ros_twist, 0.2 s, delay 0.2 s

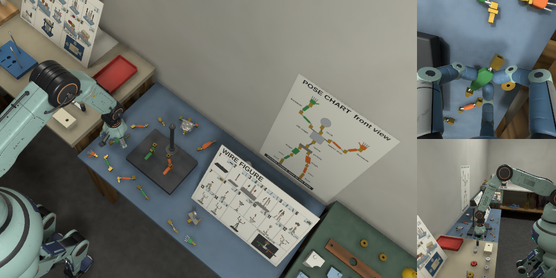R 479 -41 688, -1 0 -100, 36 93 -1, 19, tips 0 -22 132, 13 11 131, -10 9 129. Base. Camera 17 -648 2192, 41 18 -89, 56 -82 9

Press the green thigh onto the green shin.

twist: {linear: {x: -0.004, y: -0.041, z: 0.102}, angular: {x: 0.35, y: 0.11, z: -0.90}}
gripper: {position: 0.004}
thumb: {thumb_x: 0.000, thumb_y: 0.000, thumb_z: 0.000}
index: {index_x: 0.000, index_y: 0.000, index_z: 0.000}
middle: {middle_x: 0.000, middle_y: 0.000, middle_z: 0.000}
cmd_vel: {linear: {x: 0.000, y: 0.000}, angular: {z: 0.00}}
